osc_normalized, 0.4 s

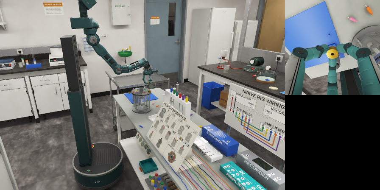R 577 138 201, 1 0 -100, -59 -80 -1, 19, tips 0 -18 152, 16 9 152, -15 9 152. Base. Camera 252 -1790 875, 12 92 -38, 99 -14 -2

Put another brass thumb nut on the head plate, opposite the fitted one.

[-0.393, -0.342, 0.209, 0.002, -0.001, 0.022, 0.94, 0.000, 0.000, 0.000, 0.000, 0.000, 0.000, 0.000, 0.000, 0.000, 0.000, 0.000, 0.000]
